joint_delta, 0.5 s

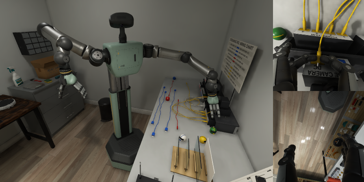R joints 32 130 -27 136 -72 31 56, 269 -470 366, 0 0 -100, 42 91 0, 126, tips 0 -75 145, 23 74 147, 0 74 147, -23 74 147. L joints 79 52 -97 60 -62 -10 52, 639 515 98, 21 17 -96, -69 73 -2, 4, tips 0 12 129, 23 -79 145, 0 -10 131, -23 -78 145. Torso joints 817. Base. Camera 1086 -478 764, -77 44 -46, 51 86 -2

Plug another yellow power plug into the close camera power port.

R499500501500500500501500m500500500r500500500 L502498502492500502498496t500479483i500500500m500533470r500500500 B500500500
